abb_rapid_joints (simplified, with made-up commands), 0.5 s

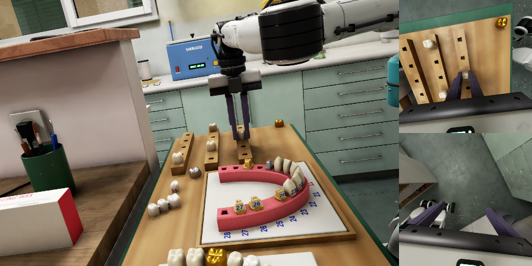R joints 148 62 -127 98 -64 102 -150, 407 -375 261, 0 0 -100, 0 -100 0, 128. L joints 77 78 -77 113 88 -92 -13, 391 384 53, 0 0 -100, -75 -67 0, 20. Torso joints 353. Base. Camera -113 957 322, 72 -62 -31, -68 -72 -16
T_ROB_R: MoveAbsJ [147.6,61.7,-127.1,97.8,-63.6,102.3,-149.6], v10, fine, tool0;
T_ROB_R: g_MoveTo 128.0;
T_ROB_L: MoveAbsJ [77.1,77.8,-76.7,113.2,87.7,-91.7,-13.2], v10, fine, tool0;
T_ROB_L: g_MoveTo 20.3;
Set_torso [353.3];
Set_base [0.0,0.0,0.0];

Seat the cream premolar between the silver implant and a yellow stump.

T_ROB_R: MoveAbsJ [147.7,61.7,-127.1,97.8,-63.7,102.3,-149.6], v10, fine, tool0;
T_ROB_L: MoveAbsJ [80.4,79.0,-73.4,113.9,91.1,-97.2,-11.2], v80, fine, tool0;
T_ROB_L: g_MoveTo 9.5;
